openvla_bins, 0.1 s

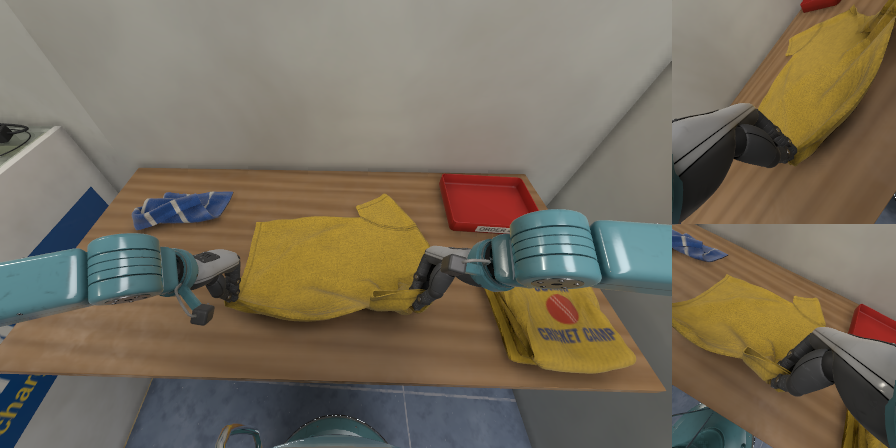R 137 127 457, -35 81 48, 0 -51 86, 0, tips 15 39 125, 22 50 125, 4 46 125. L -199 135 508, -4 75 66, -29 63 -72, 0, tips 14 -46 124, 22 -48 125, 4 -46 124. Base. Head 0 50. Camera 580, 0 -64 -77

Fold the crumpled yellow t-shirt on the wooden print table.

127 130 129 127 127 129 0 128 128 128 128 128 128 128 128 128 128 135 129 126 126 128 0 128 128 128 128 128 128 128 128 128 128 128 128 128 128
